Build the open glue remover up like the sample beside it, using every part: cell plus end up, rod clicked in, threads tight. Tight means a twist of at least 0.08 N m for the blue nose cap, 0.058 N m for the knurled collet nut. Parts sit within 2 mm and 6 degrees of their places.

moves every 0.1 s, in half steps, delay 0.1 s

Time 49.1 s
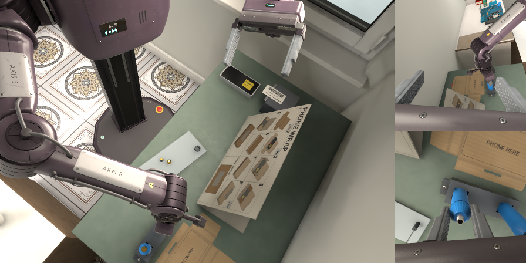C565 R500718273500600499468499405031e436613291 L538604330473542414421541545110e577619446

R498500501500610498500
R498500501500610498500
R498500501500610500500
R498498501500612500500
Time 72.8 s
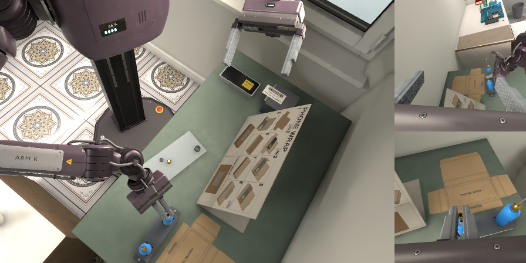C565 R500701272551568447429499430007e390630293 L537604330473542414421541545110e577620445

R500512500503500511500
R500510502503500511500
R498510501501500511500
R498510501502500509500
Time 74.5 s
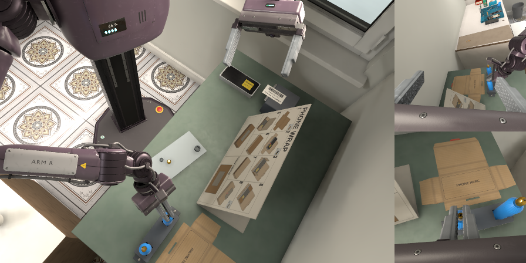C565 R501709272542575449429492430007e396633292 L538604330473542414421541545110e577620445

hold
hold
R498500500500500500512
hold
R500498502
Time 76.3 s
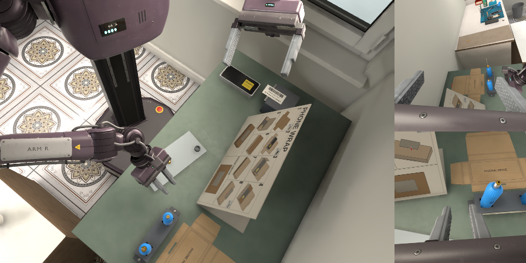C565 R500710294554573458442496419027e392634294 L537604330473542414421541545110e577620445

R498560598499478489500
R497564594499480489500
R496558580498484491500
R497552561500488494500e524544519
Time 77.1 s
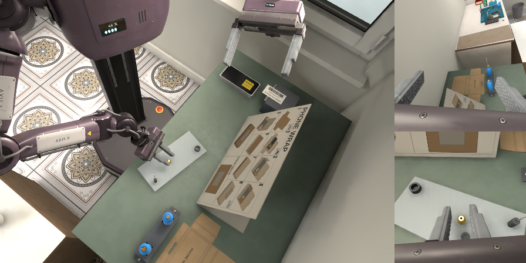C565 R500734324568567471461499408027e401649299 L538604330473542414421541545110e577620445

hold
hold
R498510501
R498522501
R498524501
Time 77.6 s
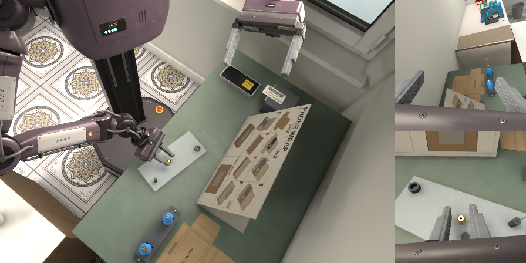C565 R500735324568567471461499408027e401649299 L538604330473542414421541545110e577620445

R496520499
R498512501
hold
hold
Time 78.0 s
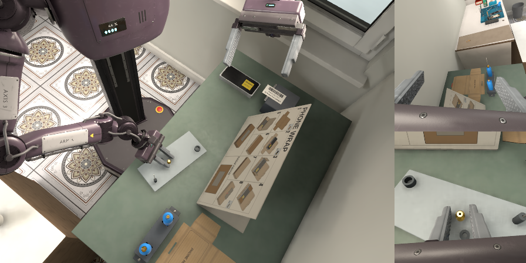C565 R500740324568567471461499408027e403651301 L538604330473542414421541545110e577620445

R498498500500500500481
hold
hold
hold
hold
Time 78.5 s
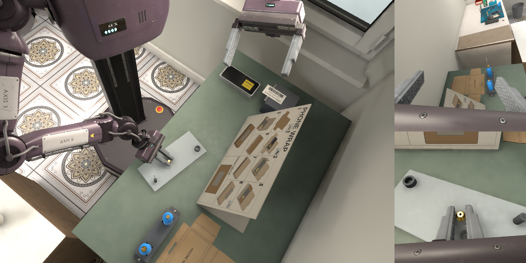C565 R500740324568567471461499408014e403651301 L538604330473542414421541545110e577620445

hold
hold
R498498501500500500494
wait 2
R498474500
R498450491500502500500
R499436465500508500500
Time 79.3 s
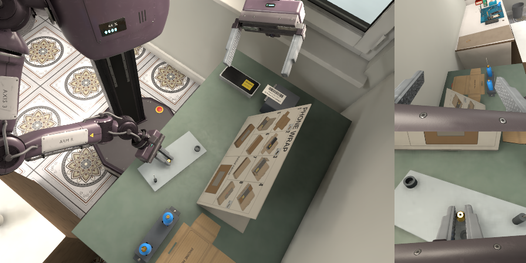C565 R500739324568567471461499408013e402650300 L538604330473542414421541545110e577620445

R500428436500514500500
R501426416502518500500
R501428405502520500500
R501432401500522500500
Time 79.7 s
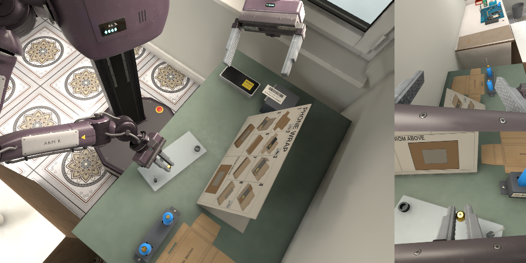C565 R500722312565567465453500412013e394641296 L538604330473542414421541545110e577620445

R499438399500522500500
R500444395500522500500
R501450393500524500500
R501462401500522500500e509482490
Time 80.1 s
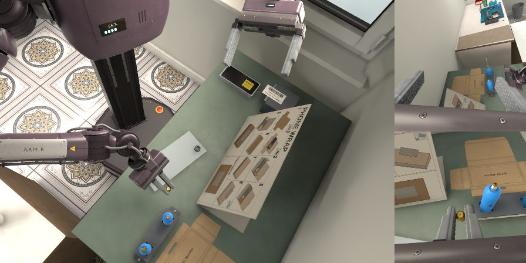C565 R500709289558568455439500421013e388634295 L538604330473542414421541545110e577620445

R500476419498518500500
R500498452498510500500
R498520485
R498518500
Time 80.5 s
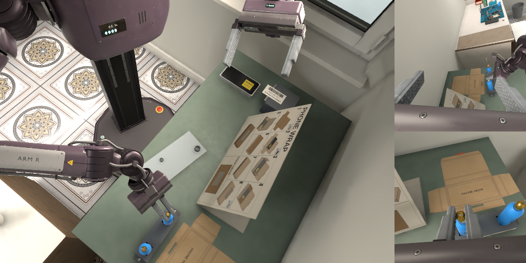C565 R501704272552567447429500430013e389632294 L538604330473542414421541545110e577620445

hold
hold
hold
R498500501
R498504501
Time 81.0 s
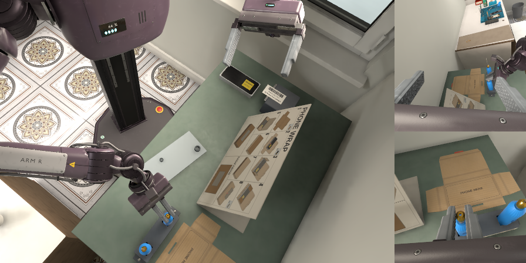C565 R501706271552567447429500430013e390633294 L537604330473542414421541545110e577620445

R498508501
R500508502
R500508502
R500508502
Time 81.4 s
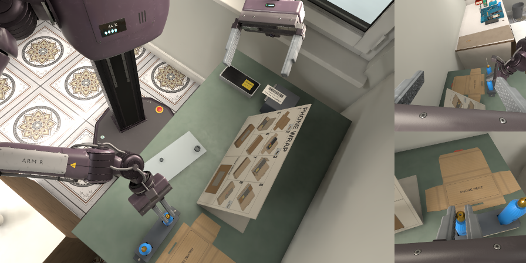C565 R501708271552567447429500430013e390633294 L538604330473542414421541545110e577620445

R498508501
hold
hold
R498498500500502500514
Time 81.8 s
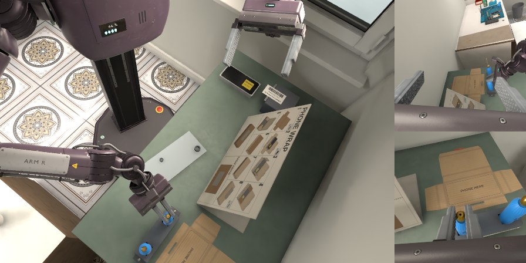C565 R501710272552567447429500430013e391634294 L538604330473542414421541545110e577620445

hold
hold
hold
hold
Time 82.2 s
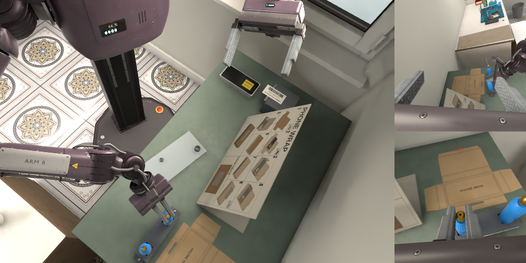C565 R501710271552567447428500430013e391634294 L538604330473542414421541545110e577620445

hold
hold
hold
R497476505
R492458515500498500489
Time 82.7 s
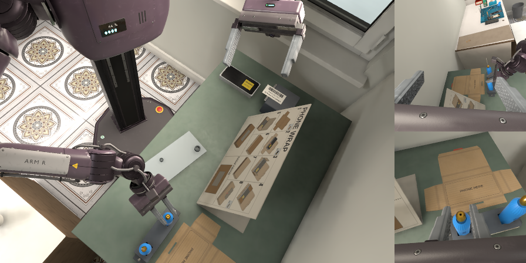C565 R501710271552567447428500430027e391634294 L538604330473542414421541545110e577620445

R476474544500494500500
R460504576500490500500
R452522597500488500500
R451528601500488498500
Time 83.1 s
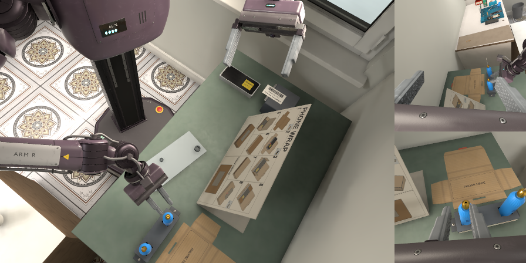C565 R498705278553567449431500428027e385632295 L538604330473542414421541545110e577620445

R452532599500488498500
R452532593500490500500e491514510
R459538578498492500500e507522506
R471544557498492500500
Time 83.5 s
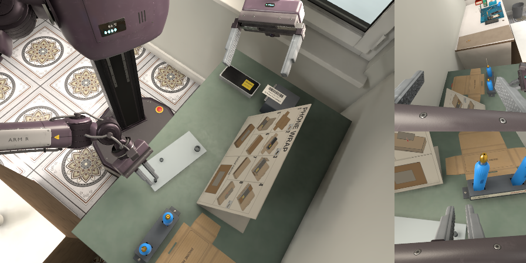C565 R486712302558568455438500421016e380634298 L537604330473542414421541545110e577620445

R483554533
R494558515
R497548503
R498532501
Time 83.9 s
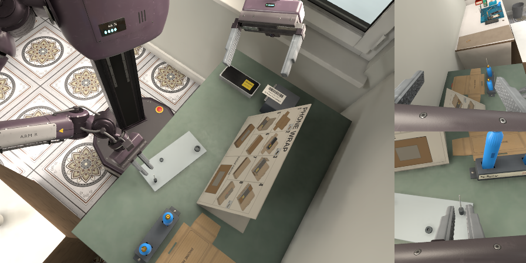C565 R482722310559567456441500419016e384641300 L537604330473542414421541545110e577620445

R498518501
hold
hold
R500498502
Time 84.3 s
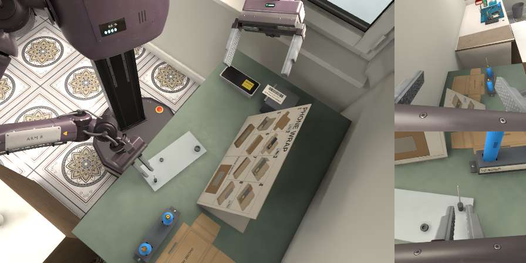C565 R482728310560567456441500419016e385643300 L537604330473542414421541545110e577620445

R500500500
R508506494
R518512488
R520514487
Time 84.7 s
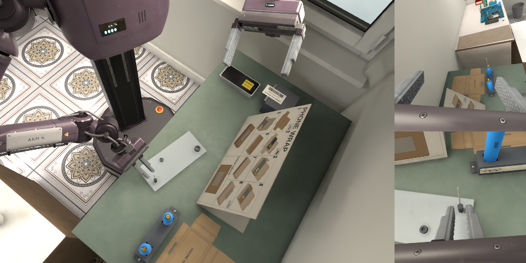C565 R483729309560567456441500419016e386643300 L537604330473542414421541545110e577620445

R516514487
R515512491
R513510491
R505506495
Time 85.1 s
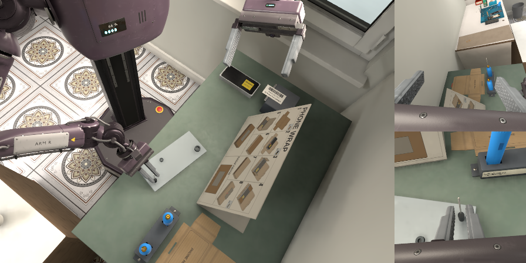C565 R488732306560567456441500419016e389645300 L538604330473542414421541545110e577620445

hold
hold
R500498502500500500484
hold
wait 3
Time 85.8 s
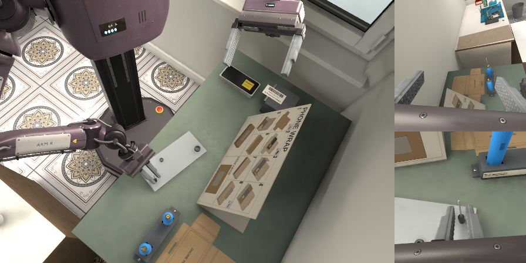C565 R488733306559567456441500419016e390645300 L538604330473542414421541545110e577620445

hold
hold
hold
R498472501
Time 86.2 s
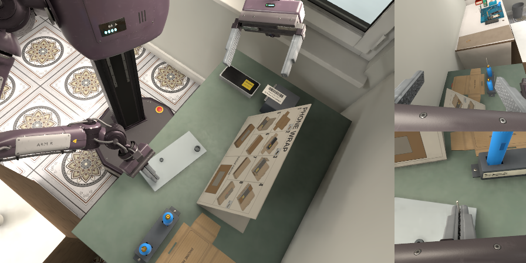C565 R488733306559567456441500419001e390645300 L538604330473542414421541545110e577620445

R498444500e482470489
R503426486500502500500e476460488
R510418469500504500500e471456491
R521420441502508500500e476456490
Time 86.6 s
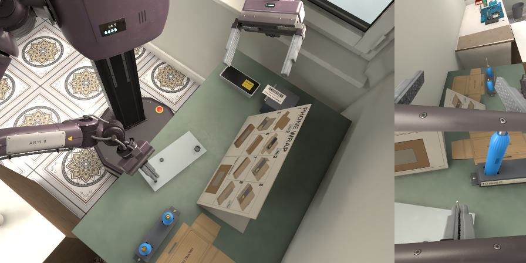C565 R488725305559567456441500419001e387640298 L538604330473542414421541545110e577620445

R530424417502512500500
R535426404501512502500
R533428403501512502500
R529436412501512502500
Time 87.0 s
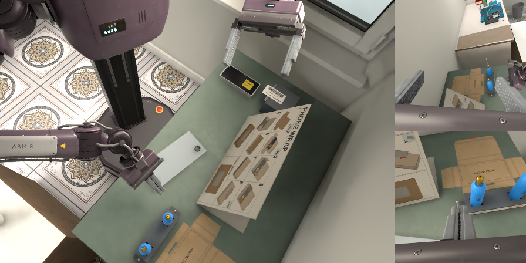C565 R495706288555568452435500424001e384632296 L538604330473542414421541545110e577620445

R525448428501510502500
R515482456502506500500
R504514483
R499520498
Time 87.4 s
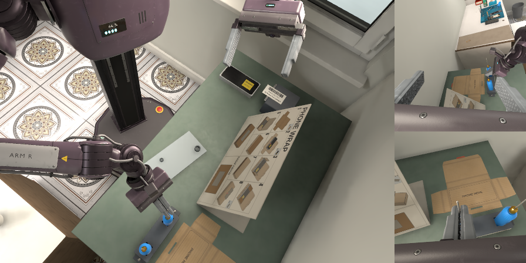C565 R501696272551569449429500429001e388630293 L538604330473542414421541545110e577620445

hold
hold
hold
R498502501
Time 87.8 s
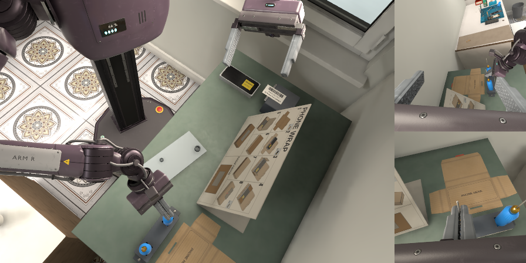C565 R501699271551569449429500429001e389631294 L537604330473542414421541545110e577620445

R498506501
R498508501
R498508501
R498508501
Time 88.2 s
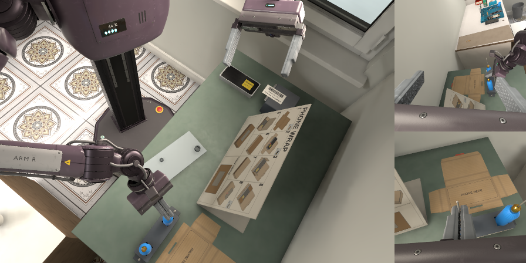C565 R501700271551569449429500429001e389631294 L538604330473542414421541545110e577620445

R500508502
R498510500
R498510500
R498508501
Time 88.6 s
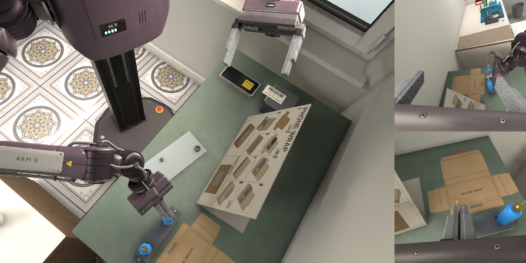C565 R501702271551569449429500429001e389632294 L538604330473542414421541545110e577620445

R497508503
R498508501
R500508502
R500506502
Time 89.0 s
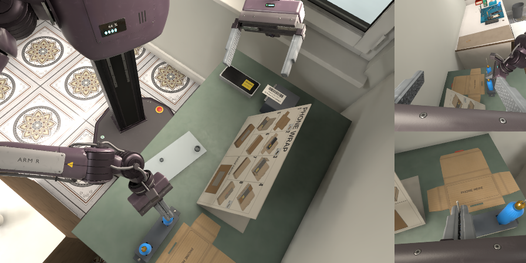C565 R501704271551569449429500429001e389633294 L537604330473542414421541545110e577620445

R498504501
hold
hold
R498500500
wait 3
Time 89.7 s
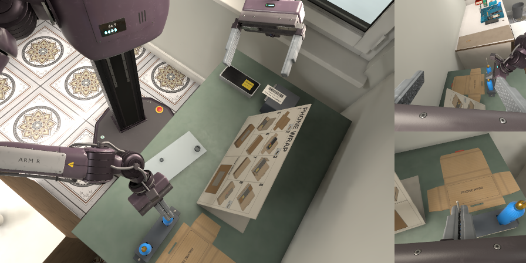C565 R501705271551569449429500429001e390633294 L538604330473542414421541545110e577620445

R498500501500500500520
hold
hold
hold
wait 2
